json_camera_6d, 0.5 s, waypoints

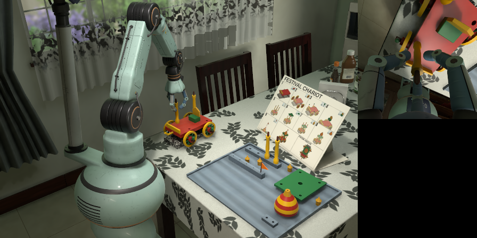R -12 -58 1811, 7 87 49, 64 34 -69, 26, tips 0 -22 146, 18 11 146, -18 10 147. Base. Camera 961, -6 -88 -47
{"arm": {"position": [-0.012, -0.058, 1.811], "rotation": [0.768, -0.359, 0.530, 0.636, 0.337, -0.694], "gripper": 0.026, "thumb": [0.000, -0.022, 0.146], "index": [0.018, 0.011, 0.146], "middle": [-0.018, 0.010, 0.147]}, "base": [0.000, 0.000, 0.000]}

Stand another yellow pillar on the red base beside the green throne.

{"arm": {"position": [-0.013, -0.071, 1.804], "rotation": [0.768, -0.361, 0.529, 0.637, 0.345, -0.690], "gripper": 0.029, "thumb": [0.000, -0.022, 0.146], "index": [0.019, 0.011, 0.146], "middle": [-0.019, 0.011, 0.147]}, "base": [-0.001, 0.000, 0.000]}
